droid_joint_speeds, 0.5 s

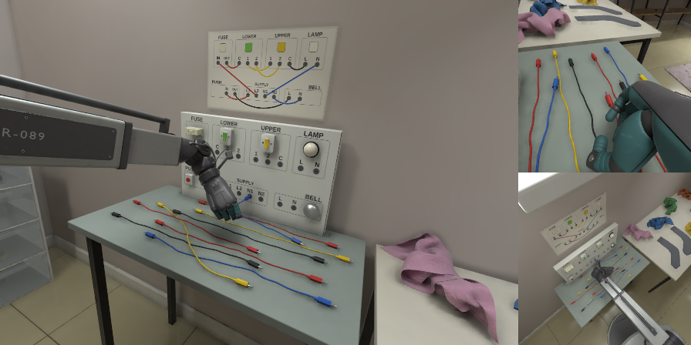R joints -16 77 126 -40 -80 149, 688 44 847, 51 -7 -86, -37 -92 -14, 9, tips 18 28 104, 18 67 105, 6 36 87, -8 31 78, -18 32 70. Torso joints 667. Base. Camera 239 -446 1191, 70 65 -29, 70 -71 8

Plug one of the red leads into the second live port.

[0.09, -0.05, 0.034, 0.12, -0.39, 0.44, 0.91, 0.000, 0.000, 0.000, 0.000, 0.000, 0.000, 0.000, 0.000, 0.000, 0.000, 0.000, 0.000, 0.000, 0.000, 0.000, 0.000, 0.000, 0.000, 0.000]
